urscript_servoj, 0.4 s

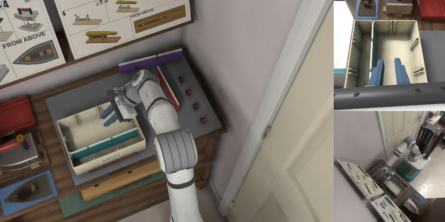R joints 8 22 104 -132 -67 -127, 574 78 144, 6 68 -73, 99 3 10, 20. Torso joints 348. Base. Camera -129 170 1505, 42 -19 -89, -41 -91 0
servoj([0.1450, 0.3878, 1.8120, -2.3083, -1.1629, -2.2150])
rq_move(208)
set_torso([0.348])
set_base([0.000, 0.000, 0.0000])

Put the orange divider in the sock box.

servoj([0.3009, 0.5946, 1.5771, -2.1647, -1.2972, -2.7110])
rq_move(181)
set_base([0.000, 0.000, 0.0001])
